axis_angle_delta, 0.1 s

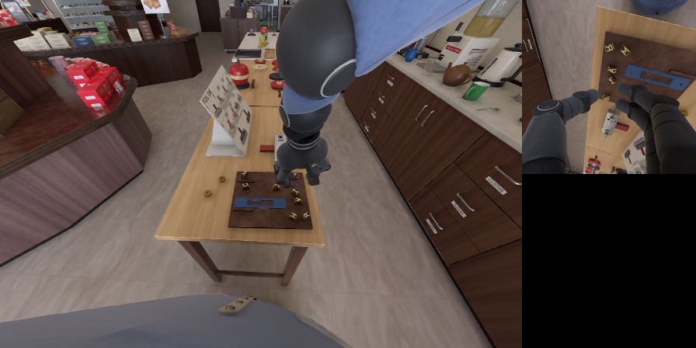R 481 7 994, 32 -8 -94, -36 91 -20, 29, tips 0 -28 175, 15 23 177, -15 23 177. Camera 130 20 1370, 65 19 -74, 28 -96 0

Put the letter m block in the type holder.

position: -1.1 -0.3 -2.1; rotation: 0.33 0.25 -0.91 17.0; gripper: 2.9; thumb: 0.0 0.0 0.1; index: 0.0 0.4 0.1; middle: 0.0 0.4 0.1
